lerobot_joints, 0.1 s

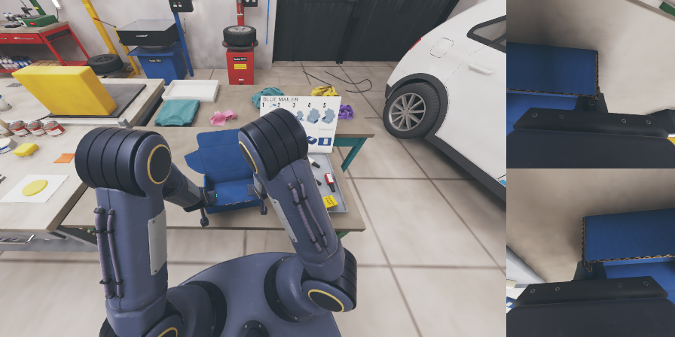R joints -47 51 -41 127 -4 -12 25, 450 -135 913, 51 -3 -86, 5 100 0, 9. L joints -41 48 -30 125 25 -13 -10, 459 100 913, 51 -3 -86, 5 100 0, 9. Torso joints 581. Base. Camera 43 -18 1589, 61 -14 -78, -23 -97 0
{"right_j1.pos": -47.2, "right_j2.pos": 50.7, "right_j3.pos": -41.4, "right_j4.pos": 127.4, "right_j5.pos": -3.7, "right_j6.pos": -12.3, "right_j7.pos": 25.1, "right_grip.pos": 8, "left_j1.pos": -41.3, "left_j2.pos": 48.2, "left_j3.pos": -30.1, "left_j4.pos": 124.7, "left_j5.pos": 25.4, "left_j6.pos": -12.6, "left_j7.pos": -9.6, "left_grip.pos": 8, "t1.pos": 581.1, "forward.pos": 0.0, "left.pos": 0.0, "turn_left.pos": 0.0}

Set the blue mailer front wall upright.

{"right_j1.pos": -44.9, "right_j2.pos": 53.7, "right_j3.pos": -40.2, "right_j4.pos": 127.3, "right_j5.pos": -3.5, "right_j6.pos": -14.9, "right_j7.pos": 25.5, "right_grip.pos": 21, "left_j1.pos": -36.4, "left_j2.pos": 49.9, "left_j3.pos": -26.6, "left_j4.pos": 124.6, "left_j5.pos": 23.2, "left_j6.pos": -15.4, "left_j7.pos": -9.1, "left_grip.pos": 21, "t1.pos": 578.6, "forward.pos": -0.1, "left.pos": 0.0, "turn_left.pos": 0.0}
